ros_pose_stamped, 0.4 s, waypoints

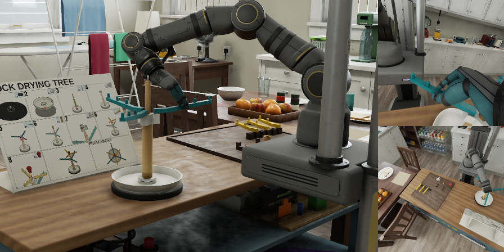R 342 223 225, -33 -47 -82, -85 53 3, 2, tips 14 29 104, 14 51 106, 5 38 53. Base. Camera -729 1270 495, 69 -69 -21, -70 -71 2
pose: {position: {x: 0.3418, y: 0.2227, z: 0.2254}, orientation: {x: 0.465, y: -0.832, z: 0.132, w: 0.271}}
gripper: {position: 0.0023}
thumb: {thumb_x: 0.0136, thumb_y: 0.0292, thumb_z: 0.1043}
index: {index_x: 0.0139, index_y: 0.0507, index_z: 0.1056}
middle: {middle_x: 0.0054, middle_y: 0.0375, middle_z: 0.0532}
base: {forward: 0.0000, left: 0.0000, turn_left: 0.000}

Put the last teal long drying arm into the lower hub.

pose: {position: {x: 0.3414, y: 0.2203, z: 0.2414}, orientation: {x: 0.454, y: -0.839, z: 0.128, w: 0.270}}
gripper: {position: 0.0088}
thumb: {thumb_x: 0.0135, thumb_y: 0.0237, thumb_z: 0.1043}
index: {index_x: 0.0139, index_y: 0.0563, index_z: 0.1056}
middle: {middle_x: 0.0054, middle_y: 0.0375, middle_z: 0.0542}
base: {forward: 0.0000, left: 0.0002, turn_left: 0.000}
